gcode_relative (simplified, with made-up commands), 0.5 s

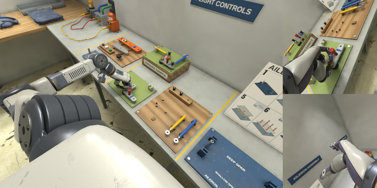R 478 -427 529, 94 20 -26, 29 -89 36, 96, tips 15 -12 123, 21 106 124, 4 106 125, -13 107 122, -28 104 102. L 365 510 31, 0 0 -100, -82 57 -1, 2, tips 8 -34 107, 28 -57 108, 6 -45 70, -10 -42 62, -21 -41 56. Base. Head 49 50. Camera 100 58 605, 42 49 -77, 76 -65 0

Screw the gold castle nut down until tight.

T2 G91 G1 X0.0 Y0.0 Z0.0 A0.0 B0.0 C0.0 S10.0
T2 M100 (thumb) 12.9 3.6 -0.6
T2 M100 (index) -11.5 -5.1 0.1
